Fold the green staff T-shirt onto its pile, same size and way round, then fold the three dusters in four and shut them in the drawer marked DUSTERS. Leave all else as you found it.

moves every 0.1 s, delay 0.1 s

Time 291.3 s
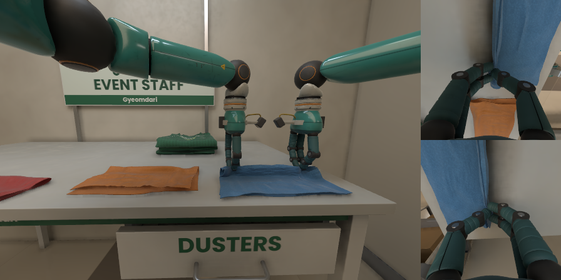C509 R565531346500600498499502600000t500492644i512502647m488502646e610470288 L517532345500600498501498400000t500508645i512497647m488498646e456470305 E500509

R500504507499500500500 L500504507
L500502503
R500501501
hold
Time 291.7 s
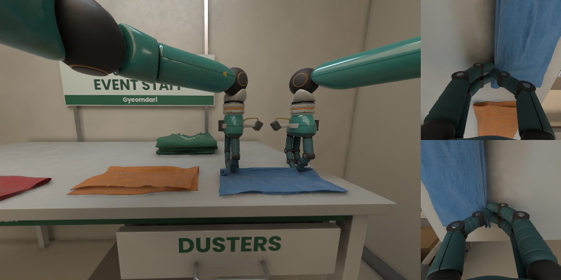C509 R565533348500600497499503600000t500492644i512502647m488502646e609471289 L517534348500600497501497400000t500508645i512497647m488498646e458471304 E500509

hold
L500500501
R501500501501500500500 L500500502t500476486i500520489
R501500502t500517491i500486492m500487492 L500499502501500500500t500482490i500514492m500513493
R500500503502500500500t500506497i500498497m500498497 L500499503502500500500t500493497i500502497m500501498
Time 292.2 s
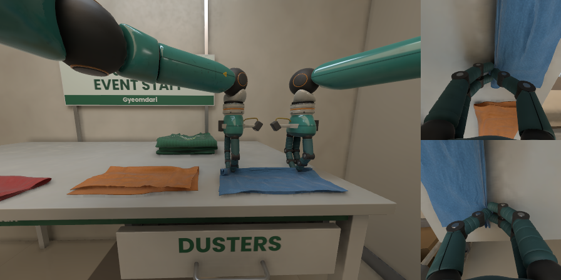C509 R565533349500600498499502600000t500492644i512502647m488502646e609471289 L517534348500600497501497400000t500508645i512497647m488498646e458471304 E500509

R500500504t500494501i500511500m500511500 L499500504502500500500t500506501i500490500m500489501
R500500504502500500500t500496501i500507500m500507500 L500500504502500500500t500504501i500492500m500492501
R500499504502500500500t500488502i500514500m500514501 L500500504502500500500t500512501i500486500m500486500
R500499504502500500500t500495501i500506500m500506501 L500499504502500500500t500505500i500494500m500494500
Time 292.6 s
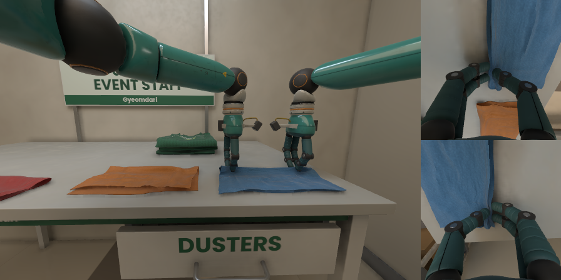C509 R565533351500600500499500600007t500487645i512511647m488511646e609471289 L517534350500600500501500400008t500513645i512488646m488488647e458471304 E500509

R500499504t500492500i500509500m500509500 L500499504t500508500i500492500m500492500
R499500504501500500500t500497500i500503500m500503500 L500499504501500500500t500504500
R500500504502500500500t500493500i500506500m500507500 L500500504501500500500t500506500i500494500m500494500
R500500505t500496500i500503500m500504500 L500500504502500500500
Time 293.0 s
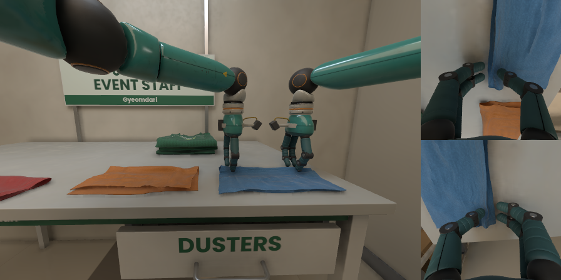C509 R565533352500600503499497600022t500480646i512519646m488519647e608471290 L517533352500600502501502400023t500521645i512480646m488481647e459471304 E500509

R500499504501500500500t500494500i500506500m500506500 L500500504t500506500i500494500m500494500
R500499504501500500500t500497500i500504500m500503500 L500499504501500500500
R500500504502500500500t500495500i500506500m500505500 L500499504501500500500t500505500i500495500m500495500
R500500503i500504500 L501500503t500504500i500496500m500496500
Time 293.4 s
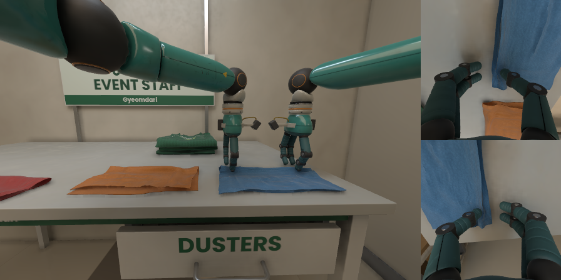C509 R565532354500600505499495600033t500474646i512524647m488524647e608471290 L517533354500600504501504400035t500527645i512475646m488475647e459470304 E500509

R500500502t500496500i500504500m500504500 L500500503501500500500
R500499502i500502500 L500500502
hold
hold
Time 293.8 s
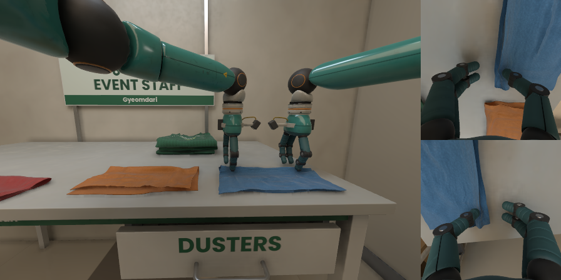C509 R565532355500600505499495600040t500471646i512528647m488528647e607471290 L517533355500600505501505400040t500529645i512472646m488472647e460470304 E500509

hold
R500495500501500500500 L500495499
R500490499 L499489499
R499485499501500500500 L498484499
R497484498502500500500 L497484499500499500500
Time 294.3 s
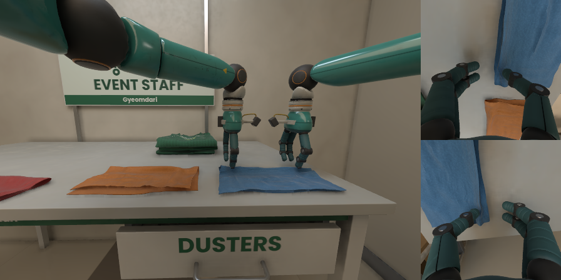C509 R565529355500600506499494600040t500471646i512528647m488528647e608469290 L516529354500600505501505400040t500529645i512472646m488472647e459468304 E500509

R495484497503500500500 L493484500500494500500
R493485495504500500500 L488485501499489499500m500499500
R489485493506500500500 L479485502498485499500
R484486492507500500500e505491496 L471486502497483500500t500501500i500499500
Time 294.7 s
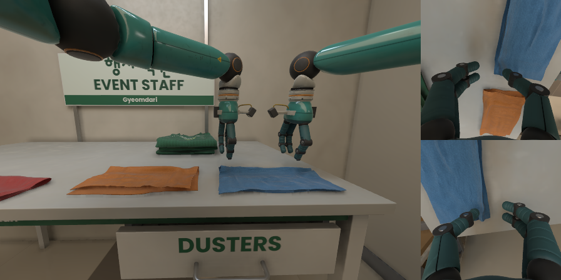C509 R562522353500599513499487599040t500471646i512528647m488528647e610466288 L511522354500600504516504401041t500529645i512472646m488472647e453465305 E500509

R481488491507500500500e503491497 L467488503497482500500
R481492490507500500500 L465490503498482499500
R482494491507500501500 L468492503499482499500
R484500490506500500500 L470499502498482500500m500499500
